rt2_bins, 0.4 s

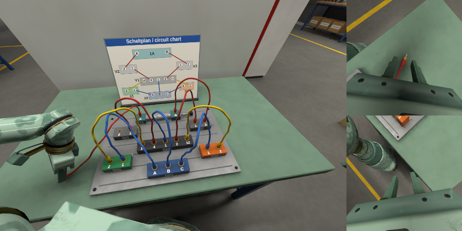R 332 -391 181, 8 42 -90, 99 -16 1, 34. L 202 428 45, -42 28 -87, 56 83 0, 37. Base. Head 12 47. Camera 143 17 496, 66 14 -74, 21 -98 0

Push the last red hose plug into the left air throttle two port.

0 128 128 128 128 128 128 177 129 128 120 127 128 129 170 128 128 128 128 128
